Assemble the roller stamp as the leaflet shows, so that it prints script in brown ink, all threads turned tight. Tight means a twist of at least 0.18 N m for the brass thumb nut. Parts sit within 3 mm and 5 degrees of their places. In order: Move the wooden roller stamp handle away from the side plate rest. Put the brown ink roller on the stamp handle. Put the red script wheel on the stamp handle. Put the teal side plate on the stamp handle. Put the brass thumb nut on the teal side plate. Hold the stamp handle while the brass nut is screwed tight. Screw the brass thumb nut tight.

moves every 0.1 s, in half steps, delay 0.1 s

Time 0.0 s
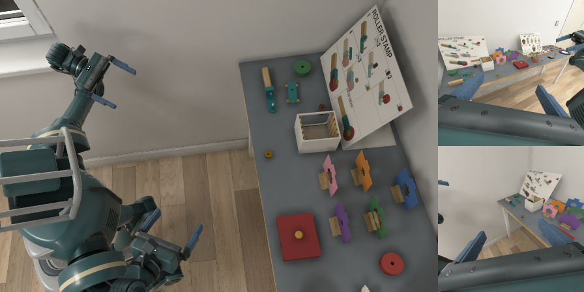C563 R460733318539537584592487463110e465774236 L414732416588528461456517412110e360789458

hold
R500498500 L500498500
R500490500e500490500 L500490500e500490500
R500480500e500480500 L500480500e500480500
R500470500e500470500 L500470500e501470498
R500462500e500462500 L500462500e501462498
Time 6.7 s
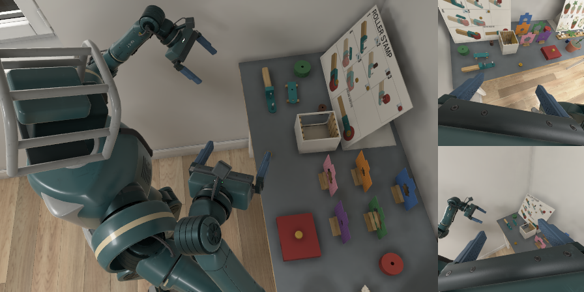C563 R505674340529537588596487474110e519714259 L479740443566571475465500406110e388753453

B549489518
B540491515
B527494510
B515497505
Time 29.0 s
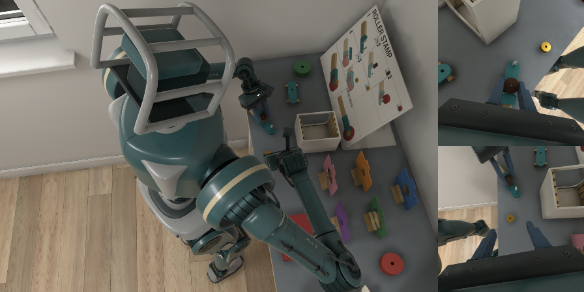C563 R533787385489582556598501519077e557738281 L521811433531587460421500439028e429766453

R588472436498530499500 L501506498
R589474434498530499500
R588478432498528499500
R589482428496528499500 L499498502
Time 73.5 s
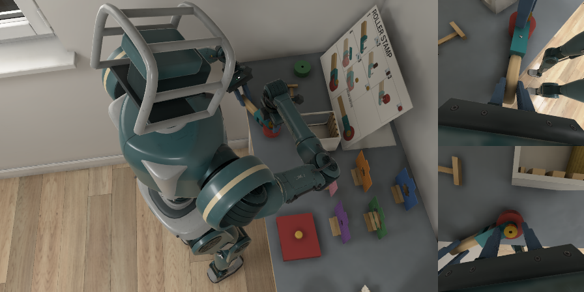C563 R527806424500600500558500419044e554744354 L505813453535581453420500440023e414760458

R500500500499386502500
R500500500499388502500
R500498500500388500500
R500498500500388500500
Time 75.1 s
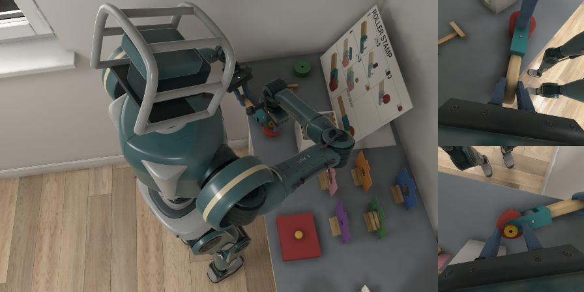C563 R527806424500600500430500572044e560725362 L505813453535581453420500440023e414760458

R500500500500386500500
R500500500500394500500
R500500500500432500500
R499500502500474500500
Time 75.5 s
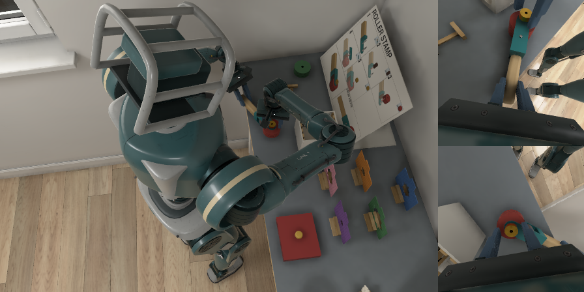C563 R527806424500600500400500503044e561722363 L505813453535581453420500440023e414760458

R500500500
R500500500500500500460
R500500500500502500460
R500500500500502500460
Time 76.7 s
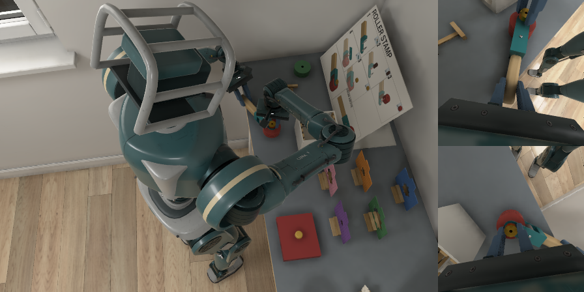C563 R527806424500600500412500548025e560724362 L506813453535581453420500440023e414760458

R500500500500614500500
R500500500500616500500
R500500500500616500500
R500500500500614500500
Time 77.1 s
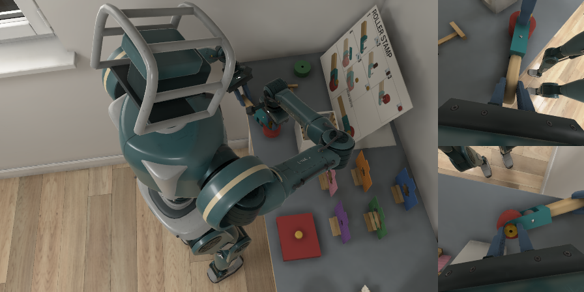C563 R527806424500600500468500595025e560729360 L505813453535581453420500440023e414761458

R500500500500612500500
R500500500500614500500
R500500500500614500500
R500500500498614499500
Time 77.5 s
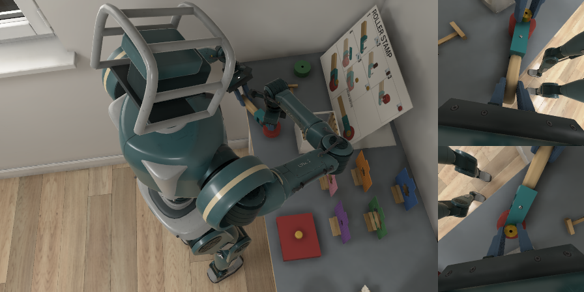C563 R527806424499600500547500588025e559733358 L505813453535581453420500440023e414761458

R500500500498616499500
R501502498500614500500
R501502498501612498500e489530488
R501502498498614499500
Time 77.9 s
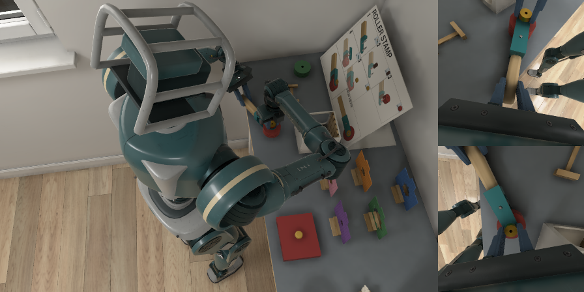C563 R527806424499600501597500524025e558738356 L506813453535581453420500439023e414760457

R500502500498614499500
R501502498499612497500
R501502498501614498500
R501502498501614498500
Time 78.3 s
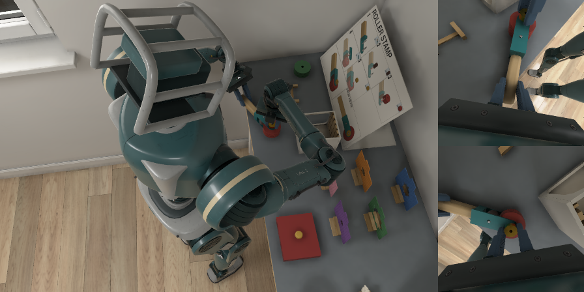C563 R526806424500600501583501445025e555743354 L506813453535581453420500440023e414760457

R501502498498614499500
R501502498498614499500
R503502499498614499500
R501502498499614497500
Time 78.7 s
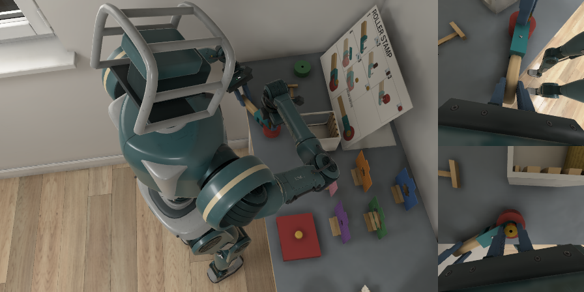C563 R526806424500600501515501401025e551749352 L506813453535581453420500440023e414760457

R501502498499614497500
R501502498498614499500
R501502498498612499500
R501502498498606499500
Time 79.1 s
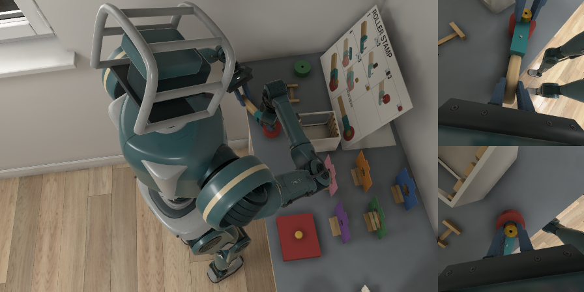C563 R527806424500600501438501422025e546755351 L506813453535581453420500440023e414760457

R501502498498568499500
hold
R501502498498504499500
hold
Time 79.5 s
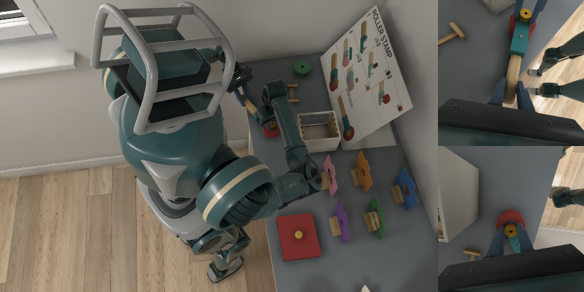C563 R527806424500600501412501453025e543757351 L506813453535581453420500440023e414760457

hold
R501502498498498499519
hold
hold
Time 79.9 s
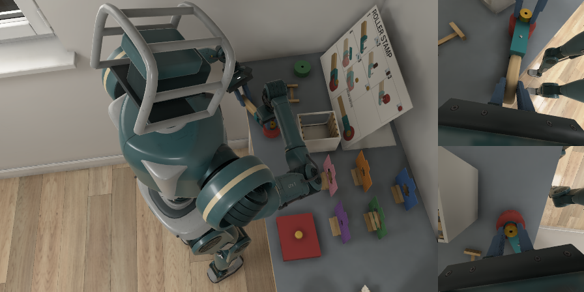C563 R527806424501600500412501453035e543758351 L505813453535581453420500440023e414760458

hold
R500500500500492500500
R500500500500454500500
R499500502501412503500
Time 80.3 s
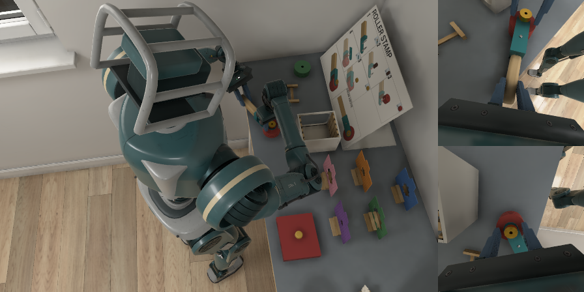C563 R527806424501600500419501442044e545756351 L505813453535581453420500440023e414760457

R499500502501392503500
R500498500499390502500
R500498500500388500500
R500500500500386500500
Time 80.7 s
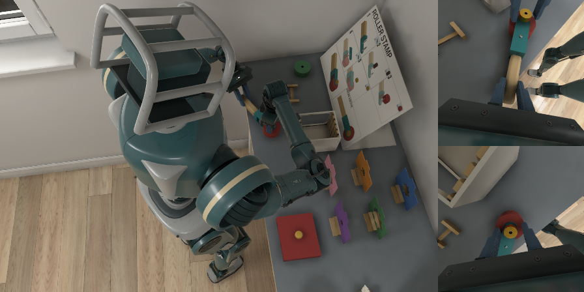C563 R527806424500600500475500403044e550750352 L505813453535581453420500440023e414760457

R500500500499386502500
R501498503499388502500
R502500501499388502500
R500500500502388501500
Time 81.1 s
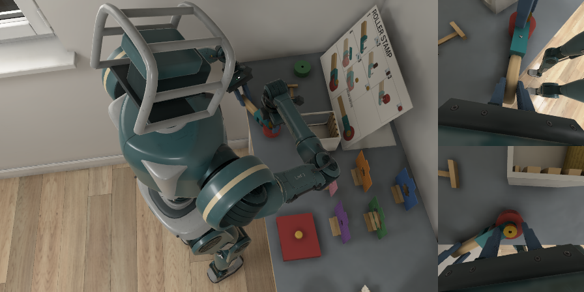C563 R527806424500600500555500416044e555744354 L505813453535581453420500440023e414760457

R500500500502388501500
R500498500500386500500
R500500500499386502500
R499500502499388502500
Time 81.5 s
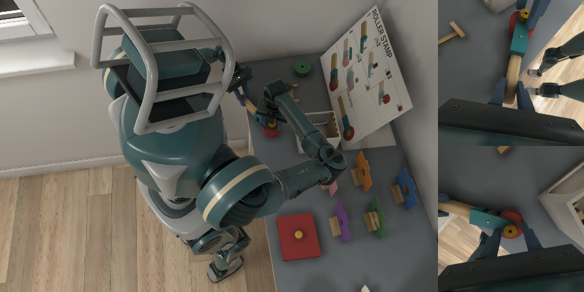C563 R527806424500600500599500483044e557738356 L505813453535581453420500440023e414760457

R500500500500388500500
R500498500500388500500
R500498500499388502500
R499500502499388502500
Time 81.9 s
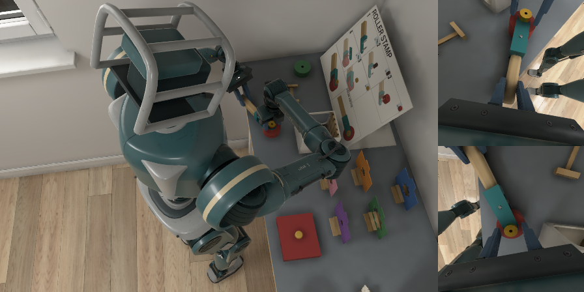C563 R527806424500600500580500560044e559733358 L505813453535581453420500440023e414760457

R500500500500386500500
R500500500500386500500
R499498502499388502500
R500500500499386502500
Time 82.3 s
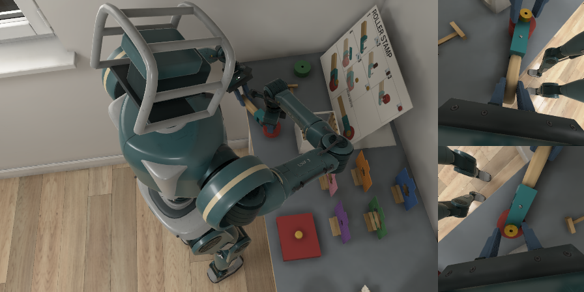C563 R527806424500600500510500600044e560729360 L505813453535581453420500440023e414760457

R500500500500388500500
R500500500500386500500
R499498502500386500500
R500500500499388502500
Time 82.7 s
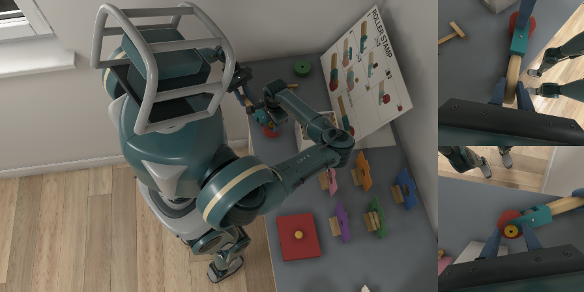C563 R527806424500600500427500568044e560725362 L505813453535581453420500440023e414760457

R500500500500386500500
R500500500500394500500
R500500500500434500500
R500500500500476500500
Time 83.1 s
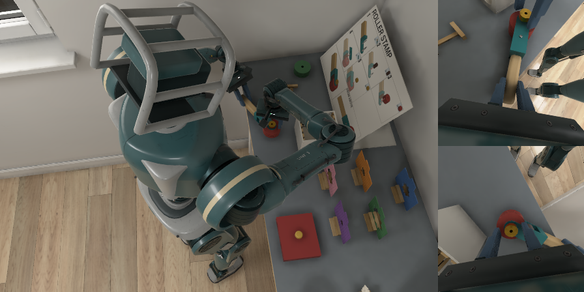C563 R527806424500600500400500508044e560722363 L505813453535581453420500440023e414760457

hold
R500500500500500500460
R500500500500500500460
R500500500500500500460
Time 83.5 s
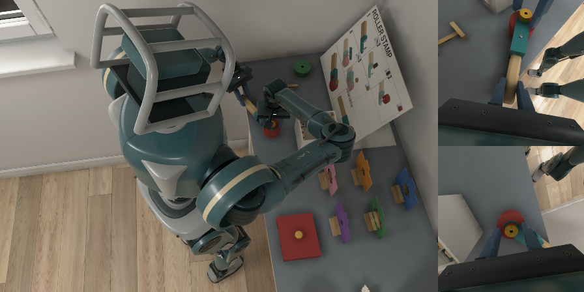C563 R527806424500600500400500503036e561722363 L505813453535581453420500440023e414760457

hold
hold
hold
R500500500500508500500
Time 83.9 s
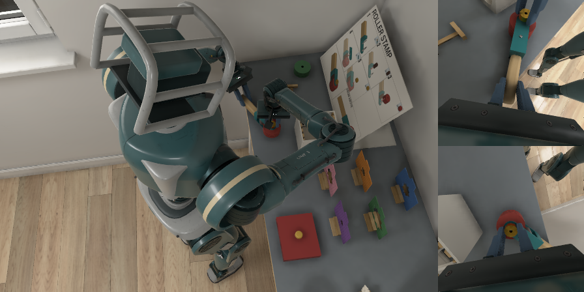C563 R527806424500600500400500503025e561722363 L506813453535581453420500439023e414760457

R500500500500544500500
R500500500500584500500
R500500500500606500500
R500500500500608500500e499522491
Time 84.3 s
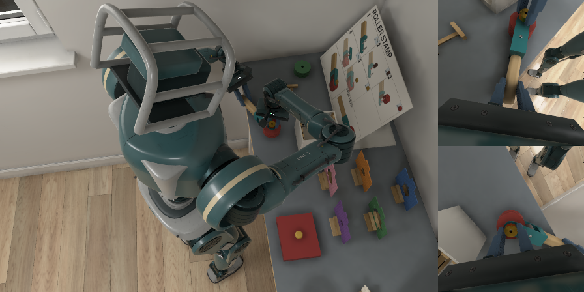C563 R527806424500600500409500542025e560724362 L506813453535581453420500440023e414760457

R500500500500610500500
R501500498500610500500
R500500500500610500500
R500500500500610500500
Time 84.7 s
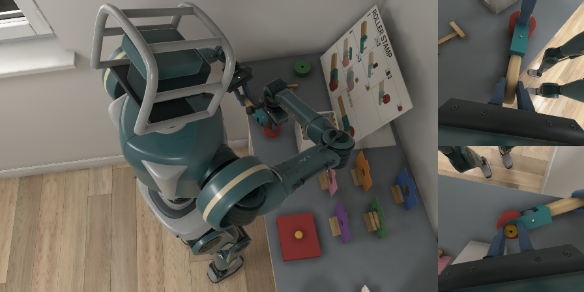C563 R527806424500600500467500594025e560728360 L505813453535581453420500440023e414761458

R500500500500610500500
R501500498500610500500
R501500498500610500500
R500500500498610499500
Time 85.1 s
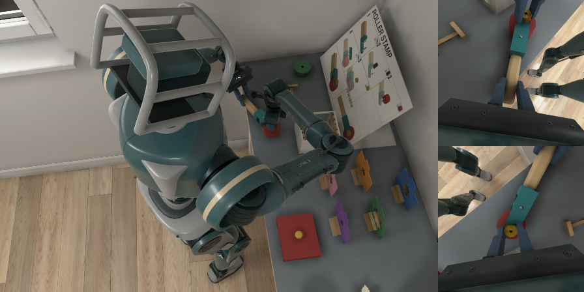C563 R527806424499600500554500584025e559732358 L506813453535581453420500440023e414761458

R500500500498608499500
R500502500500608500500
R501502498501612498500
R501502498501610498500
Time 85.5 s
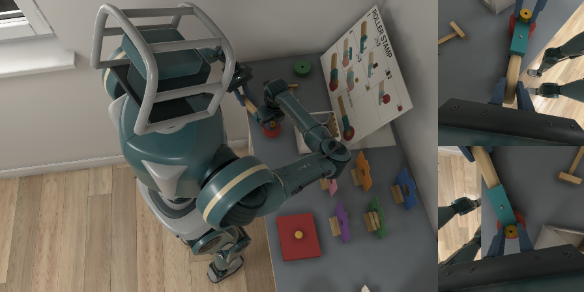C563 R527806424499600500595501531025e558737357 L506813453535581453420500440023e414761458

R501502498498610499500
R501502498498610499500e487530489
R501502498498610499500
R501502498499610497500
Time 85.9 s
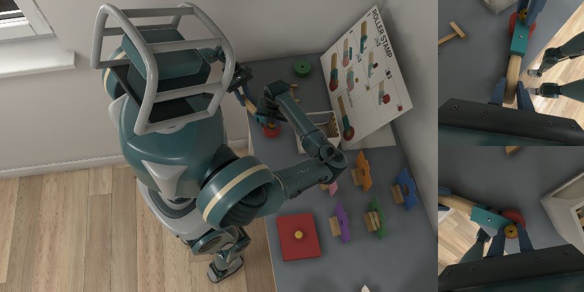C563 R526806424499600501588501453025e556742354 L506813453535581453420500440023e414761458

R501502498499610497500
R501502498499608497500
R501502498498608499500
R501502498498612499500
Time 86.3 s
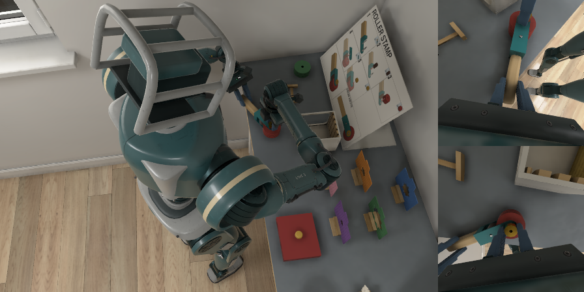C563 R526806424500600501529501404025e552748353 L506813453535581453420500440023e414761458

R501502498498610499500
R501502498498602499500
R501502498498566499500
hold
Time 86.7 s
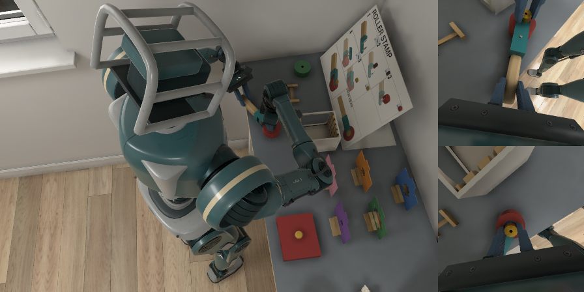C563 R526806424500600501456501410025e549753351 L506813453535581453420500440023e414761458

hold
hold
R502502501500502500525 L499500502500498500529
hold
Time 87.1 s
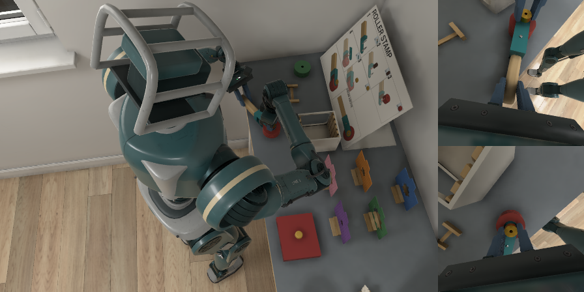C563 R526806424500600501452500412026e548753351 L506813453535581453420500440023e414761458

hold
hold
hold
hold
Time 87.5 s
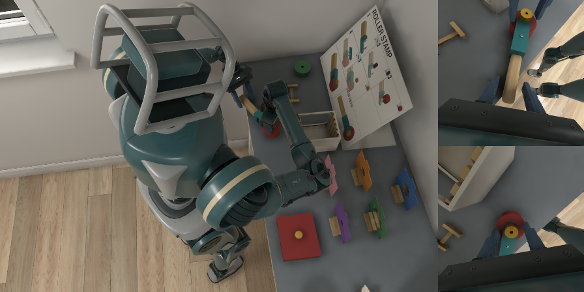C563 R527806424500600500451500413050e548753351 L505813453535581453420500440052e414761458

R500490500 L500492500
R500472500 L497480501
R500448500 L494460504e488492504
R500426500 L489442507499498497500
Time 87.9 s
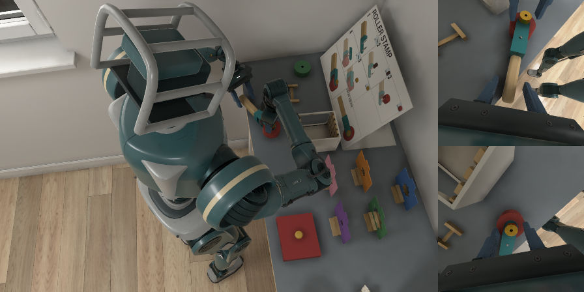C563 R527802424500600501451501413050e550751352 L505810453535581453420500440052e413760458

R500414500 L486428510499496497500
R500418500e519466519 L487424515498496499500
R499434502e520462517 L488430517
R499450502e518464514 L491440520500502500500
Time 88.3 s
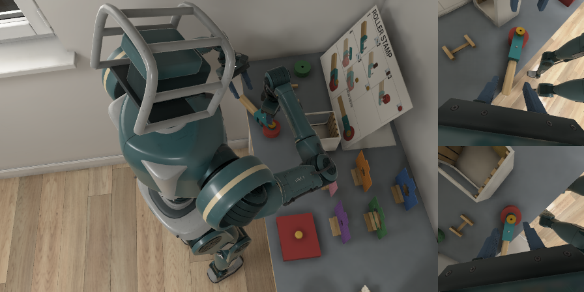C563 R527785424500600501452501413050e554745355 L502795456537580453422500438052e409755462

R500468500e514474509 L492452518500504500500
Re507486504 L493464515499504502500
L497478510
L499492504500502500500
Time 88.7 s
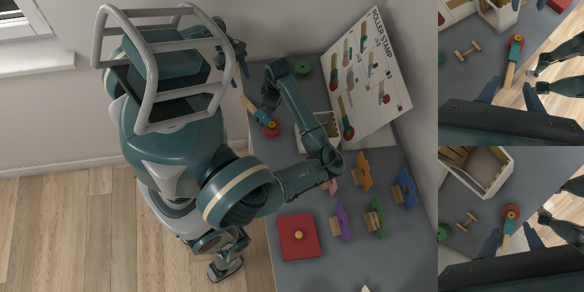C563 R527780424500600500452500412050e556741356 L501786459536581453421500439052e409751465

hold
hold
hold
hold
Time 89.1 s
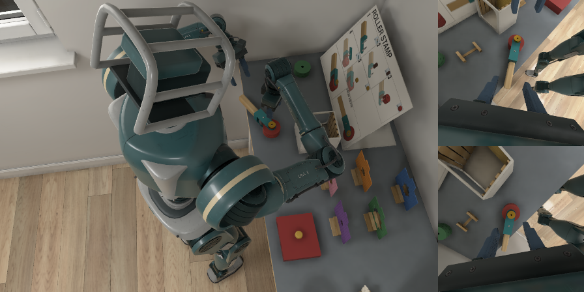C563 R527780424500600500452500413050e556741356 L501785460536580453420500440052e409751465

hold
hold
hold
hold
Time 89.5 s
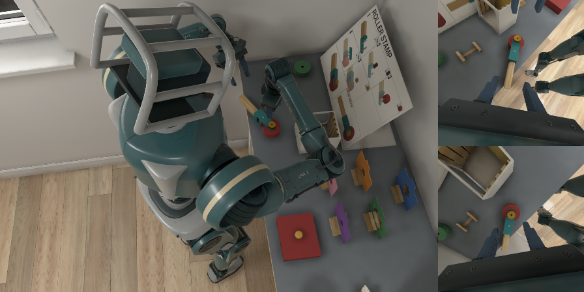C563 R527780424500600500452500413050e556741356 L501785460536580453420500440052e409751465

hold
hold
hold
hold
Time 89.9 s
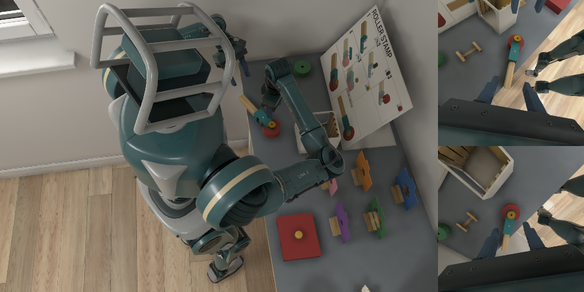C563 R527780424500600500452500413050e556741356 L501785460536580453420500440052e409751465

done
